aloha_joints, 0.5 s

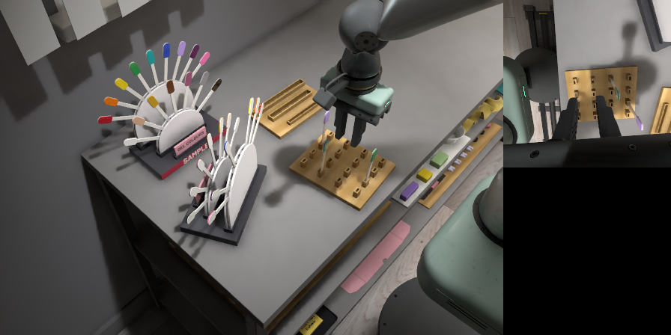R joints -54 -4 -20 123 -2 61 -60, 331 190 184, 1 -1 -100, 100 9 1, 22. Torso joints 416. Camera 21 716 793, 48 -44 -76, -71 -70 -4
[-0.951, -0.068, -0.350, 2.139, -0.036, 1.066, -1.046, 0.20, 0.416]

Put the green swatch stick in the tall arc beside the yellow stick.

[-0.967, -0.172, -0.445, 2.333, -0.090, 0.964, -1.074, 0.20, 0.416]
